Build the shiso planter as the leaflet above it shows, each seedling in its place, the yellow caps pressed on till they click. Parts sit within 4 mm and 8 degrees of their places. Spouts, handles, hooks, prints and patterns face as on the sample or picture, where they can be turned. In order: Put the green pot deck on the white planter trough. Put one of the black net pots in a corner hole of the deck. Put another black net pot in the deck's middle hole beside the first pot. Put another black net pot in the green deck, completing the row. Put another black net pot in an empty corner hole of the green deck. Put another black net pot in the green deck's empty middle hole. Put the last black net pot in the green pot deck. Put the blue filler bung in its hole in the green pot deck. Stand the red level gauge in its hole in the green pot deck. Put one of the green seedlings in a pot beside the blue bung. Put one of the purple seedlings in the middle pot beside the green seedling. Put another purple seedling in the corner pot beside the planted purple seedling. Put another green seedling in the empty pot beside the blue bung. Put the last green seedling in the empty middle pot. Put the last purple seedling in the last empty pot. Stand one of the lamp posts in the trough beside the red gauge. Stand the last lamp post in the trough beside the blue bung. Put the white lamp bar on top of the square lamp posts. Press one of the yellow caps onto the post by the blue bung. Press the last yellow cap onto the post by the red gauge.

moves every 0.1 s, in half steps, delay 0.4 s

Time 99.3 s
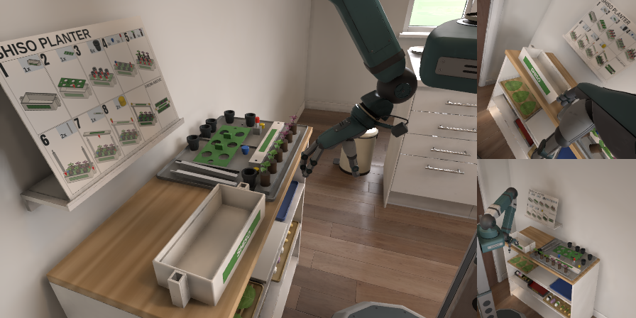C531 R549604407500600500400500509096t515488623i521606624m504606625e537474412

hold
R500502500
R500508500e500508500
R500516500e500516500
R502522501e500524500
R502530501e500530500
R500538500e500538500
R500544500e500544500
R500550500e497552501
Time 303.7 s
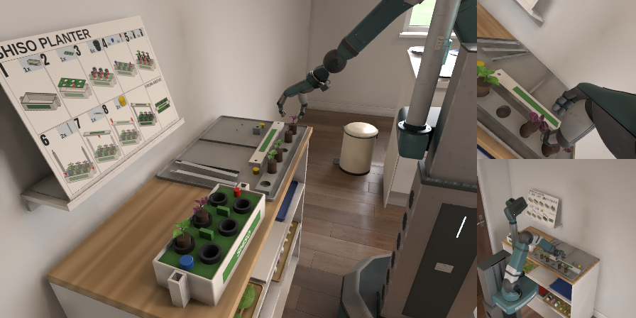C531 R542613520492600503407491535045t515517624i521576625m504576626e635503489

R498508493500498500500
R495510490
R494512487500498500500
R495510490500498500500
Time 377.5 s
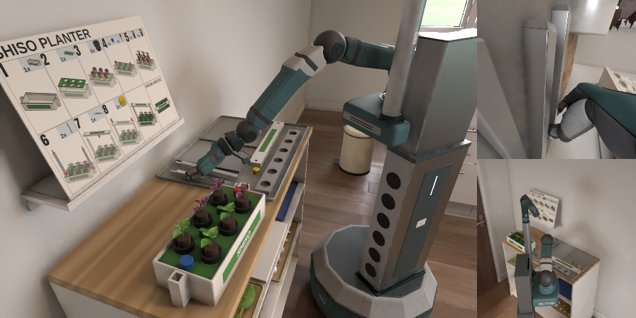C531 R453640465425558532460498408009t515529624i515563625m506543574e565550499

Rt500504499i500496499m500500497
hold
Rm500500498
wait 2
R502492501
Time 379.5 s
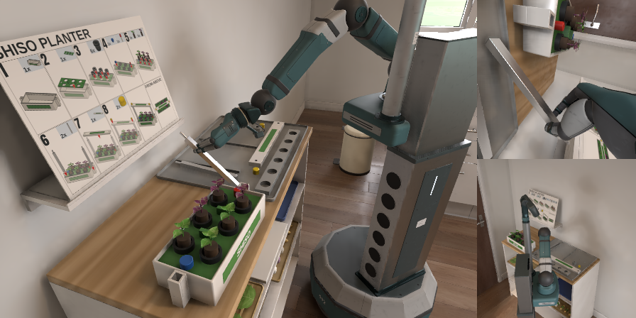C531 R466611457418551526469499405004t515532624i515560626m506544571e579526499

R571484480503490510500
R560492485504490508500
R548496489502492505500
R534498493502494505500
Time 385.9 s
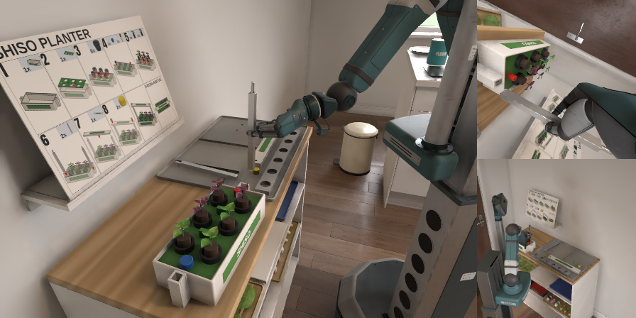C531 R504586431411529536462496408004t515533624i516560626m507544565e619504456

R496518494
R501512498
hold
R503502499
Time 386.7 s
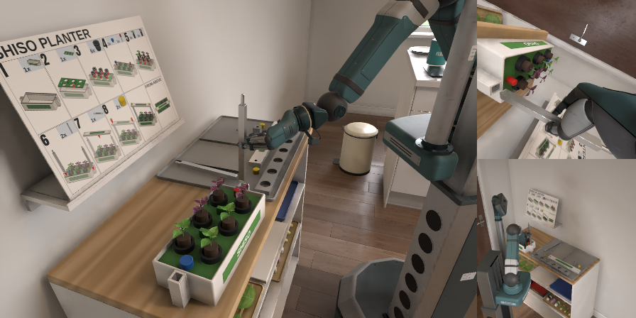C531 R498592426411529534464498407004t515533624i516560626m507544565e613509453

R498506499
R494512498
R494514498
R498512499
R500508500
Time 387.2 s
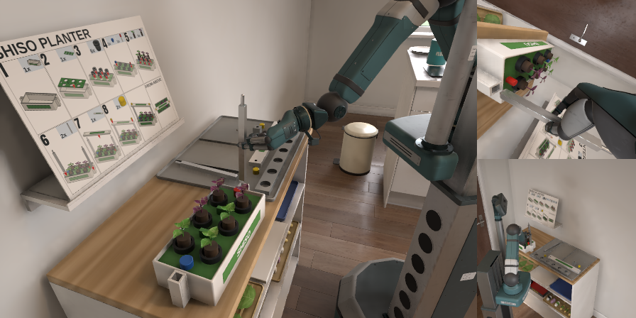C531 R498592426411529534464498407004t515533624i516560626m507544565e613509453

R500508500
R501512498
R501516498
R502514501t501506499i501492498
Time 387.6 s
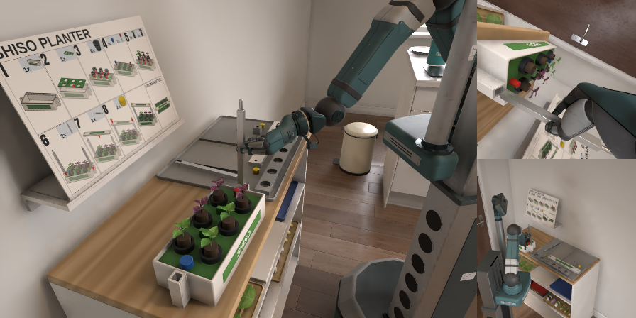C531 R497595425411529534464498407004t515533624i516560626m507544565e610511453

R500512500t504506499
R500510500
hold
hold
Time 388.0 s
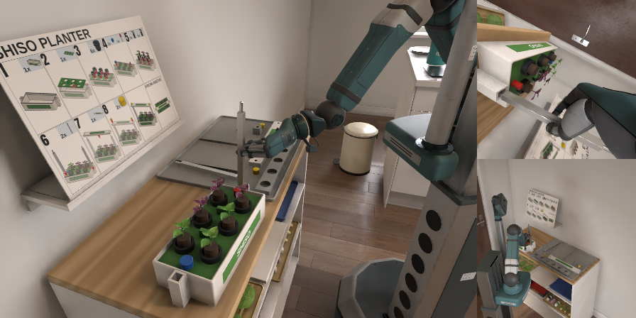C531 R497597425410529534464498407004t513533624i516560626m507544565e609512452

hold
R500500500
R500494500
R500486500
R500480500
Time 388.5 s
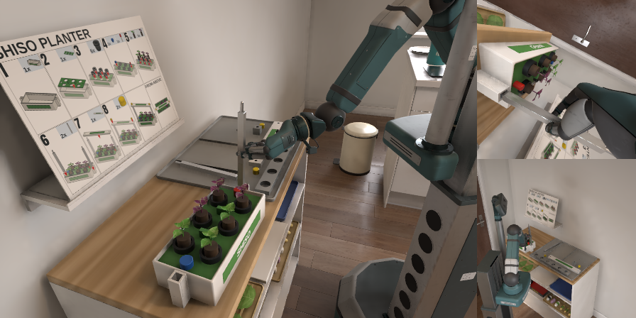C531 R498598425410529534464498407004t514533625i516559626m507544565e609513452

R502484501
R500492500
R500496500
R500496500
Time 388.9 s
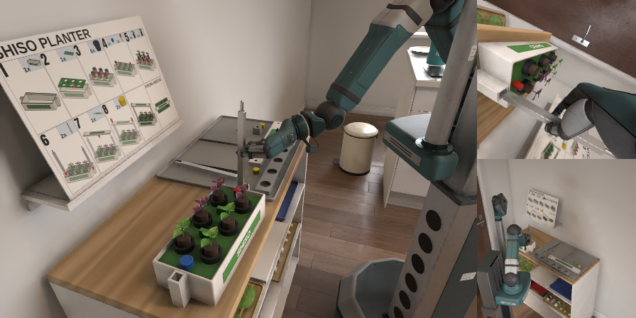C531 R497597425411529534464498407004t516532625i516559626m507544565e609512452

hold
hold
hold
R501500503503500499500
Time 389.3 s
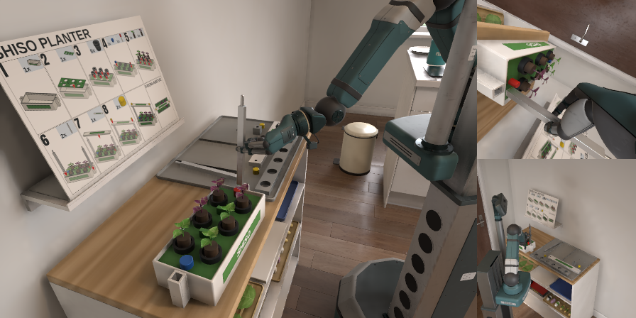C531 R497594425411529534464498407004t516532625i516559626m507544565e611511453

R501500503505500498500
R501502503508498496500
R499502504510498497500
hold
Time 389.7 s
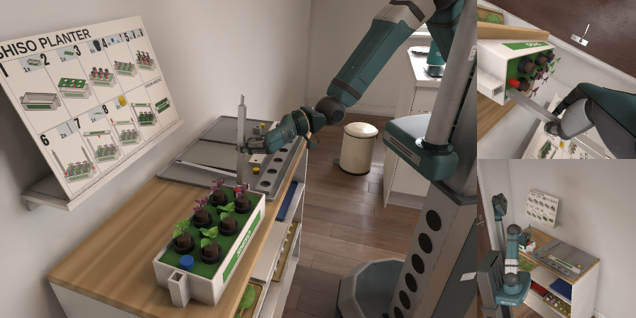C531 R497594425411529534464498407004t516532625i516559626m507544565e611511453

R501500503503500499500
hold
R502500501501500498500t500508498
hold
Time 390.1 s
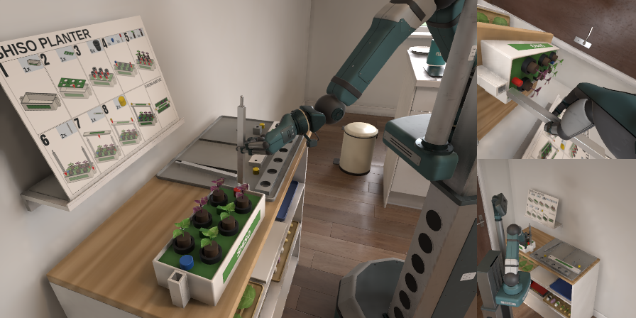C531 R497595426411529535465504407004t516532625i516559626m507544565e611510453

hold
R502506501
R502512501
R502518501
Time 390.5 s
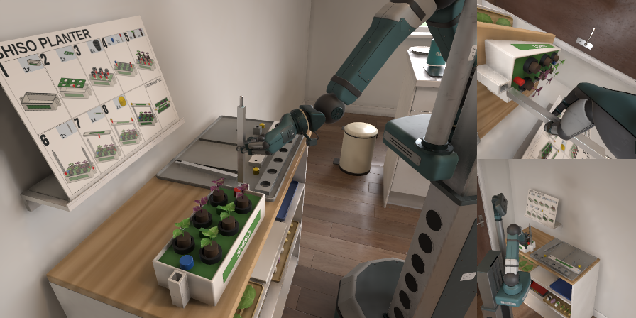C531 R497595426411529535465505407004t516532625i516559626m507544565e611510453

R503518499
R503514499
R502512501
hold
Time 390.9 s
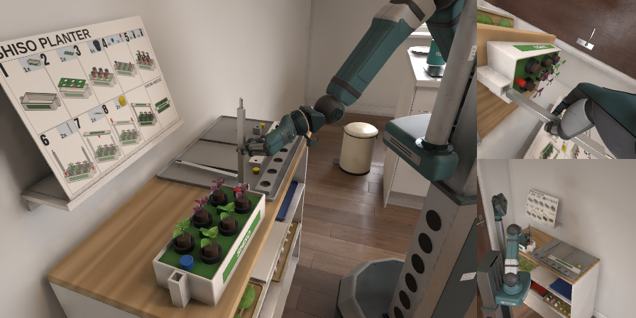C531 R498596426411530535465505407004t516532625i516559626m507544565e611511453

hold
R500506500
hold
hold
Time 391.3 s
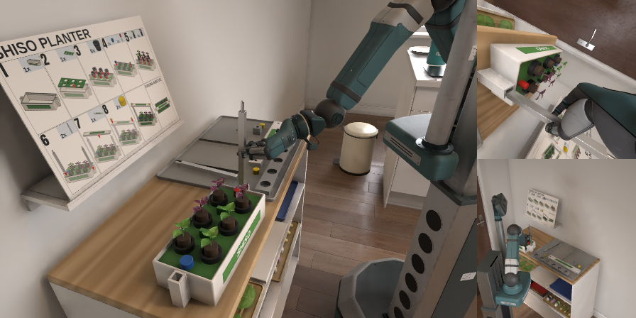C531 R498598426411529535465505406004t514533625i516559626m507544565e609512452

R500500500
R500494500
R500486500
R500482500
R500486500
R500490500
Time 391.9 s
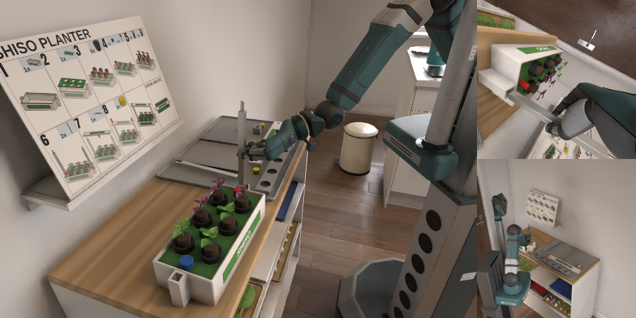C531 R498599426411529535465505407004t514533625i516559626m507544565e609512452

R500494500
hold
hold
R503502499
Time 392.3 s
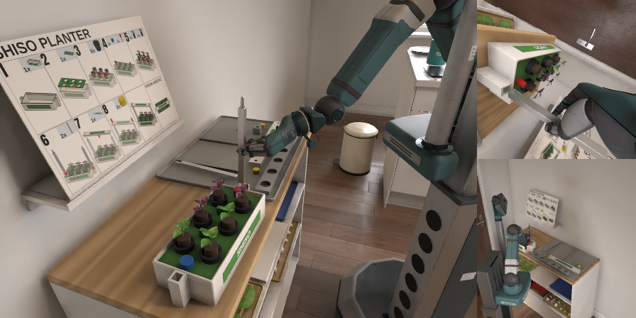C531 R498596426411530535465505407004t515532625i516559626m507544565e611510453

R503506499
R503506499
R502506501
R502512501
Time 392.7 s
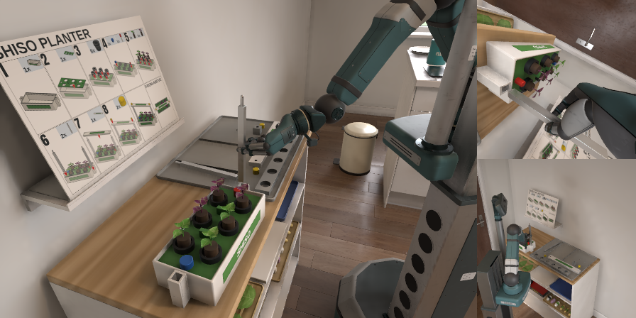C531 R498595426411530535465505407004t515532625i516559626m507544565e611510453

R500516500
R500512500
R500508500
hold
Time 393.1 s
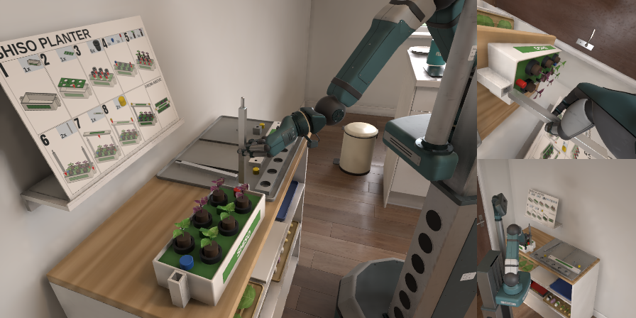C531 R498597426411530535465505406004t515532625i516559626m507544565e611511453

hold
hold
R501494498
R501488498
